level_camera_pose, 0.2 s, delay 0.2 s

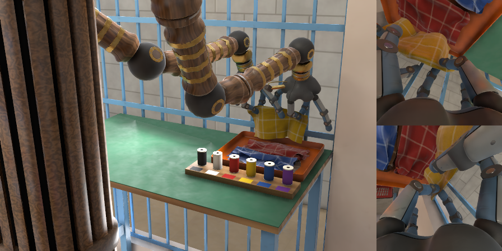R 397 492 1499, 15 90 41, 70 -39 60, 0, tips 0 -11 175, 116 0 177, 0 8 173, -116 0 177. L 257 491 1583, 31 93 21, -73 38 -56, 0, tips 0 12 178, 116 0 177, 0 -6 174, -116 0 177. Base. Camera 618, -1 33 94, 100 2 0
R599623625515590541570461560000t500500500i500500500m500500500r500500500 L564623646531593521427538444000t500500500i500500500m500500500r500500500 B500500500

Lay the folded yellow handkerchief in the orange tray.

R599627625513591539571464561000t500516489m500478483 L564627646531593520426536443000t500478485i501500500m500525481
